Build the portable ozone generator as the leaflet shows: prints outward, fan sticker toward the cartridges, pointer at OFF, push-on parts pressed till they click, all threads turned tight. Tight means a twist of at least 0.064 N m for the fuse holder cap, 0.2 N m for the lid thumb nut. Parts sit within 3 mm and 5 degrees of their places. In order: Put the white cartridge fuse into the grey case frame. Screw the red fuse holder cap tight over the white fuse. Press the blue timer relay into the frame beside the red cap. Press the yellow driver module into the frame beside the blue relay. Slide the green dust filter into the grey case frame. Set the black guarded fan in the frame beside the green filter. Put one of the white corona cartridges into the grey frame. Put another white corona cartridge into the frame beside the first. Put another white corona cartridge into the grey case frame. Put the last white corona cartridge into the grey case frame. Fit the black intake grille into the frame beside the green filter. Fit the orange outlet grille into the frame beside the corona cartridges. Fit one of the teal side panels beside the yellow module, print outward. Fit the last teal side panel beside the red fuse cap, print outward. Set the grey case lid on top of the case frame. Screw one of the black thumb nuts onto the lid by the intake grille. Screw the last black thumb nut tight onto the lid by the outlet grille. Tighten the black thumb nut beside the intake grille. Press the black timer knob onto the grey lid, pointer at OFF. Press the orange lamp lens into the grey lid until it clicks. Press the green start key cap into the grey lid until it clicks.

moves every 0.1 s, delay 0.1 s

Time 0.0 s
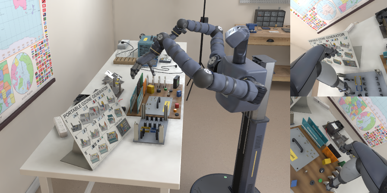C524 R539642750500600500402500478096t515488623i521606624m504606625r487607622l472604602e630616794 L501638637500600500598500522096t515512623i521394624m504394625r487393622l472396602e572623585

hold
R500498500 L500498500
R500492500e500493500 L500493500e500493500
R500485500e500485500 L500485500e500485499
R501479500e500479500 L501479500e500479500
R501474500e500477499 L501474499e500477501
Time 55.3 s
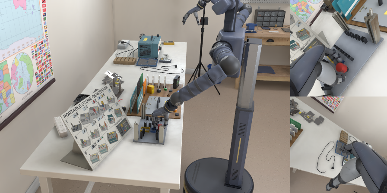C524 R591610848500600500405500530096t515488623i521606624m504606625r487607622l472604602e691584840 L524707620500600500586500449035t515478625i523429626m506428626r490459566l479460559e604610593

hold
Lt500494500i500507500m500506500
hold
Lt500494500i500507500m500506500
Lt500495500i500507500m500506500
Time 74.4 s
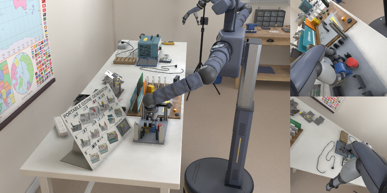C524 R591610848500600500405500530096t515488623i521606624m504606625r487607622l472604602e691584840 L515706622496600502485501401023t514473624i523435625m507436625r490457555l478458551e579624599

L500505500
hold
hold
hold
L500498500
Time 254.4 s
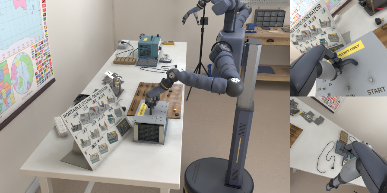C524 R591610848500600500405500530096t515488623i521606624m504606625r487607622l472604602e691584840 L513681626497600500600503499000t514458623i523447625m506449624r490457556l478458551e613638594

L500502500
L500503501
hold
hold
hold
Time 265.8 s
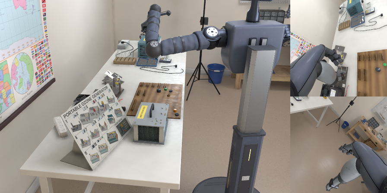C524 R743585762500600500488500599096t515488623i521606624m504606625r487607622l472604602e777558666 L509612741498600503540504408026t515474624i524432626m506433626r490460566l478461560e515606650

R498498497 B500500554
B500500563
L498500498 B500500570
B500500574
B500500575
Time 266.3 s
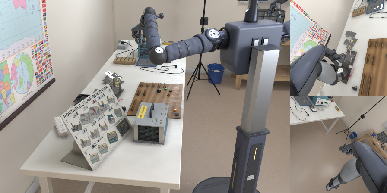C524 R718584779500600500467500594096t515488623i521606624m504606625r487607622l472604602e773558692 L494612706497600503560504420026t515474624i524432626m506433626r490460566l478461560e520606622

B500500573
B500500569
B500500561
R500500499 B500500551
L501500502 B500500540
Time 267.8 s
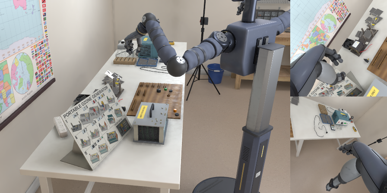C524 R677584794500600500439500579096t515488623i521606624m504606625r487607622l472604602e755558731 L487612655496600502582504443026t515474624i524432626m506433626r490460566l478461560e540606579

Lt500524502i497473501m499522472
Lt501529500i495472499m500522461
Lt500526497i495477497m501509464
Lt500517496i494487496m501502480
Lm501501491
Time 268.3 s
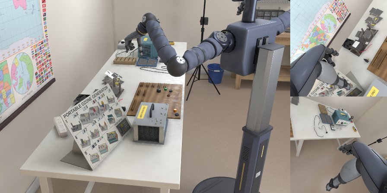C524 R677584794500600500439500579096t515488623i521606624m504606625r487607622l472604602e755558731 L487612655496600502582504443064t515507625i518398625m506456582r490460566l478461560e540606579

Lm500501495
Lm500500496
L501500501t500491501i500503500
L505499508500499500500t500482501i500511500
L510499517t500483501
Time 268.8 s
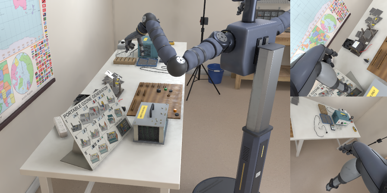C524 R677584794500600500439500579096t515488623i521606624m504606625r487607622l472604602e755558731 L488612656496600502582504443064t515508624i515402626m506457575r490460566l478461560e540606579

L517502529500498500500t500486501
L523507539500496500500t500486500i500508499
L526511545500495500500t500486500i500512500
L527513546500495499500t500489500i500513500
L527515546500495499500t500497500i500512500
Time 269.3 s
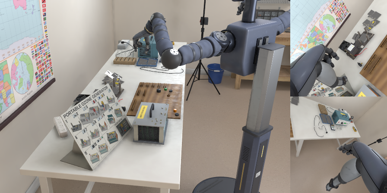C524 R677584794500600500439500579096t515488623i521606624m504606625r487607622l472604602e755558731 L498615674496600501586504448031t515484624i515418625m506456575r490460566l478461560e534599585

L527517545500495500500t500499500i500505500
L527518545500495500500t500499500i500505500
L527519545500495499500t500497500e478476546
L527521545500494499500t500499500e481474552
L526522544501494500500t500494499i500507499m500500498r500500499l500500499
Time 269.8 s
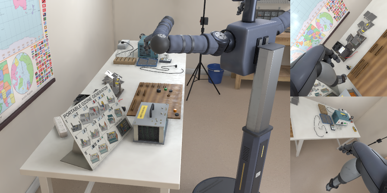C524 R677584794500600500439500579096t515488623i521606624m504606625r487607622l472604602e755558731 L513625699497600500590503457023t515480624i515428625m506457575r490460566l478461560e521587605

L525523543501494500500t500498500i500502500m500500499r500499500l501500500
L525524542500494499500t500492499i500507499m500500498r500500499l501500499
L525526541500493499500t500501500i500497500m500500501r500500501l500500501
L524528541501493499500t500502500
L524530540501494500500e504503560
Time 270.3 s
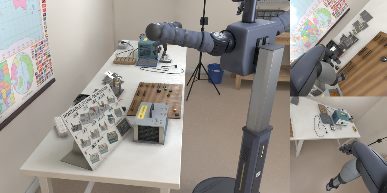C524 R677584794500600500439500579096t515488623i521606624m504606625r487607622l472604602e755559731 L526638722498600500595502468016t515475624i516432625m506457573r490460566l479461559e515580638

L524532539500494500500e508507559
L523534537500494500500e512514557
L521536536500494499500e514519551
L520538533501495499500e517521547
L519541531501495500500
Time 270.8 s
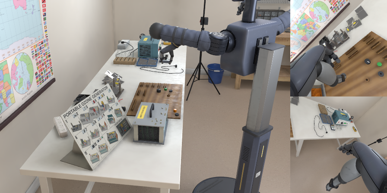C524 R677584794500600500439500579096t515488623i521606624m504606625r487607622l472604602e755558731 L538657742499600499598501479020t515478624i516429625m506457574r490460566l478461560e520585669

L517544528501495500500
L515546525500495499500
L512548521500495499500e521530528
L510550517501495500500e522530525
L507549513501496500500
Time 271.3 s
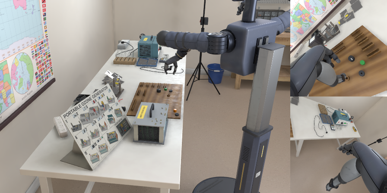C524 R677584794500600500439500579096t515488623i521606624m504606625r487607622l472604602e755558731 L547681756500600499599500488020t515478624i516428625m506457574r490460566l478461560e531601689

L505546508500496500500
L502536504
L501524501501499500500
L500511500
L500504499
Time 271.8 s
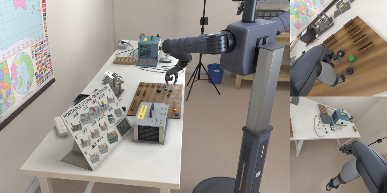C524 R677584794500600500439500579096t515488623i521606624m504606625r487607622l472604602e755558731 L548701760500600500600500494020t515478624i516428625m506457574r490460566l478461560e539615695

hold
hold
L500508500
L500517500500499500500e506508503
L501524499e509512504
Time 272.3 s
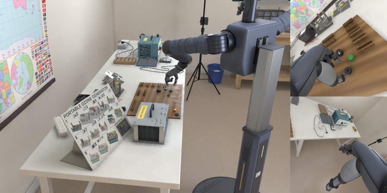C524 R677584794500600500439500579096t515488623i521606624m504606625r487607622l472604602e755558731 L548704759500600500600500494020t515478624i516428625m506457574r490460566l478461560e539617695

L500526499e509515502
L500522500e508513501
L500515500
L500507500
hold
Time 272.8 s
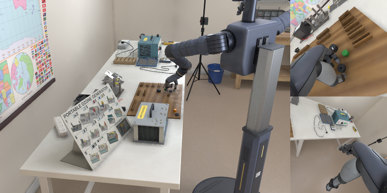C524 R677584794500600500439500579096t515488623i521606624m504606625r487607622l472604602e755558731 L548714759500600500600500494020t515478624i516428625m506457574r490460566l478461560e544623697

L500500500
hold
Lt500496500i500502500
Li500503500
Lt500496500
Lt500496500i500503500
Li500503500
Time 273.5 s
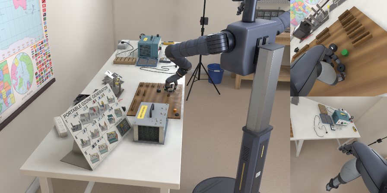C524 R677584794500600500439500579096t515488623i521606624m504606625r487607622l472604602e755558731 L549715759500600500600500494015t515474624i516431625m506457574r490460566l478461560e544623697

Lt499497500i499503500
Lt499497500i499503500
Lt500497500i500504500
Lt500499500i500502500
Lt501494498i501507498m500500499r500500498l501500498
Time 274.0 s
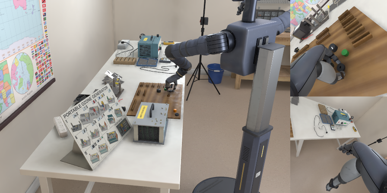C524 R677584794500600500439500579096t515488623i521606624m504606625r487607622l472604602e755558731 L549715759500600500600500494011t515471624i515433625m506457574r490460566l478461560e544623697

Lt502488497i502512497m500500497r500500497l501500497
Lt502487496i502513496
L500498499t501486496m500500497r500500497l501500497
L500491499i501513496m500500497r500500497
L499482497500499500500m500500497l501500498
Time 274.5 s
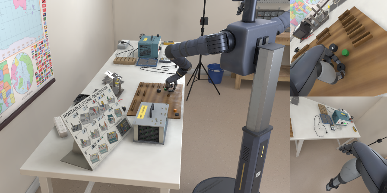C524 R677584794500600500439500579096t515488623i521606624m504606625r487607622l472604602e755558731 L549714759500600500600500494009t516469624i516435625m506457571r490460563l479461556e544623696

L496472491500496500500m500500497r500500497l500500498
L493464483500495500500e479476489
L490462472500494500500m500500497r500499497l500500498e474473482
L487465464500493500500e472476475
L484470458499492500500t500487496m500500497r500499498l500499498e472481469
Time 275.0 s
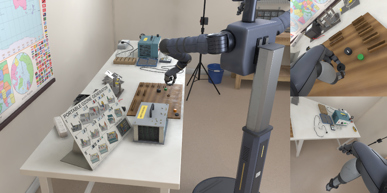C524 R677584794500600500439500579096t515488623i521606624m504606625r487607622l472604602e755558731 L545697750500600501600500502009t516470624i515435625m506457566r490460559l479461554e535613691

L483474455499491500500e474484466
L483478453499491500500e476484464
L482481452499491500500m500499499r499499499l500499499e478484462
L482484451499491500500
L482485451499491500500
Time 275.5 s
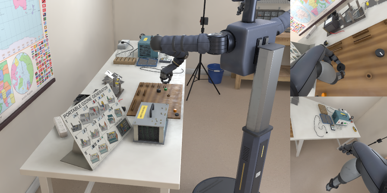C524 R677584794500600500439500579096t515488623i521606624m504606625r487607622l472604602e755559731 L536684726499600500598501518009t515469624i515435625m506456564r490459557l478459552e521604673

L482487450499490500500m500499499r500498499l500499499
L481488450500490500500e489490454
L481489450500490500500
L482490450499490500500
L482491450499490500500
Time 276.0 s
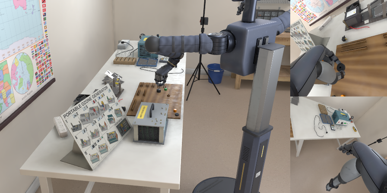C524 R677584794500600500439500579096t515488623i521606624m504606625r487607622l472604602e755558731 L527678699499600501594501535009t515469624i515435625m506455562r490457556l478458551e514599647

L482492450499490500500
L481493450499490500500e506494445
L481494449500490500500e511494443
L482495449500490500500
L482496450499490501500
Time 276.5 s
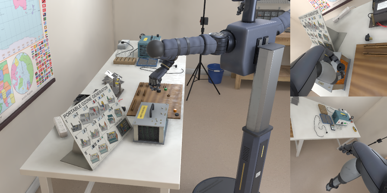C524 R677584794500600500439500579096t515488623i521606624m504606625r487607622l472604602e755558731 L517674672500600500585500552009t515469624i515435625m506455562r490457556l478458551e517596617

L481496450499491501500
L481497450499491500500
L482498449500490500500
L482499449500490501500
L481500449499491501500
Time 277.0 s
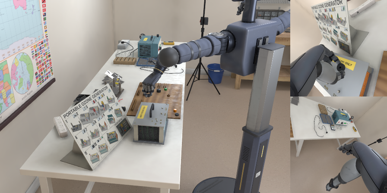C524 R677584794500600500439500579096t515488623i521606624m504606625r487607622l472604602e755559731 L507672644499600500575501567009t515469624i515435625m506455562r490457556l478458551e531598588

L481501450499492500500t499487496i502513496e534505468
L481503450500492500500e534505471
L481504450500491501500e531503476
L482506450499492501500e526501482
L482510451500493500500
